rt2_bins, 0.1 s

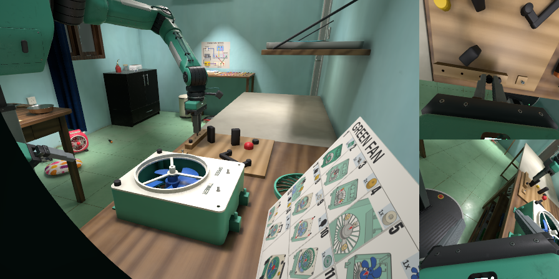R 267 -3 863, -13 81 -57, 60 52 61, 110. L 381 500 841, 1 0 -100, 17 -99 0, 14. Base. Camera 864 -255 1153, -46 81 -37, 87 49 -1

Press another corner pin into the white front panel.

0 128 128 128 128 128 128 0 143 116 131 128 128 128 255 128 128 128
